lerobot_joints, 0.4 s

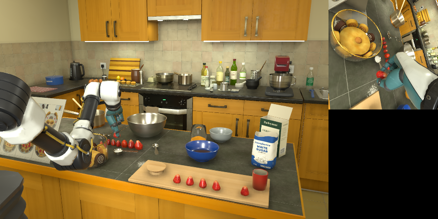R joints 42 8 83 10 -92 -30, 609 -295 148, 0 -25 -97, 91 41 -11, 13, tips 15 27 124, 15 64 125, 7 45 63, -10 43 56, -22 41 51. Torso joints 446. Base. Camera -546 -539 557, 97 3 -25, 3 -100 -1
{"j1.pos": 42.4, "j2.pos": 8.0, "j3.pos": 82.7, "j4.pos": 10.4, "j5.pos": -92.0, "j6.pos": -29.5, "grip.pos": 14, "thumb_x.pos": 15.1, "thumb_y.pos": 26.5, "thumb_z.pos": 124.1, "index_x.pos": 15.2, "index_y.pos": 64.1, "index_z.pos": 125.4, "middle_x.pos": 6.8, "middle_y.pos": 44.9, "middle_z.pos": 63.0, "ring_x.pos": -10.1, "ring_y.pos": 43.3, "ring_z.pos": 56.2, "little_x.pos": -21.7, "little_y.pos": 41.5, "little_z.pos": 50.6, "t1.pos": 445.7, "forward.pos": 0.0, "left.pos": 0.0, "turn_left.pos": 0.0}

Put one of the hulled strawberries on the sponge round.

{"j1.pos": 46.6, "j2.pos": -1.9, "j3.pos": 73.8, "j4.pos": 11.1, "j5.pos": -82.7, "j6.pos": -46.5, "grip.pos": 0, "thumb_x.pos": 15.9, "thumb_y.pos": 34.2, "thumb_z.pos": 122.3, "index_x.pos": 16.2, "index_y.pos": 56.7, "index_z.pos": 123.3, "middle_x.pos": 6.8, "middle_y.pos": 44.7, "middle_z.pos": 63.2, "ring_x.pos": -10.4, "ring_y.pos": 42.7, "ring_z.pos": 56.0, "little_x.pos": -21.1, "little_y.pos": 41.0, "little_z.pos": 50.9, "t1.pos": 445.7, "forward.pos": 0.0, "left.pos": 0.0, "turn_left.pos": 0.0}
